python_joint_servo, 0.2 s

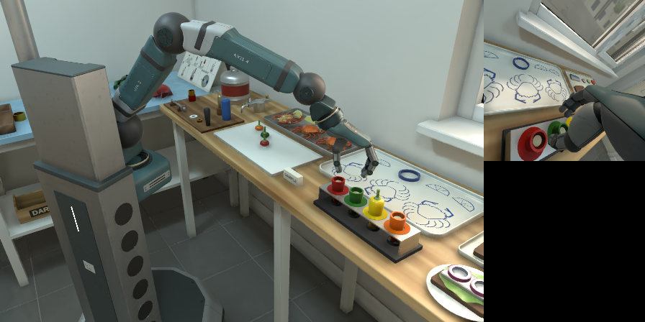R joints 77 30 85 27 0, 224 -633 125, 0 -1 -100, 23 -97 0, 45, tips 15 16 124, 24 76 125, 6 77 126. Torso joints 475. Base. Camera -632 -863 605, 74 48 -46, 53 -85 -4
arm.servo_j([1.340, 0.529, 1.488, 0.474, -0.006])
arm.gripper.move(0.045)
arm.move_thumb(0.015, 0.016, 0.124)
arm.move_index(0.024, 0.076, 0.125)
arm.move_middle(0.006, 0.077, 0.126)
torso.move(0.475)
base.move(0.000, 0.000, 0.000)

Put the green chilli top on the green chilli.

arm.servo_j([1.267, 0.432, 1.648, 0.414, 0.002])
arm.gripper.move(0.046)
arm.move_middle(0.006, 0.078, 0.126)
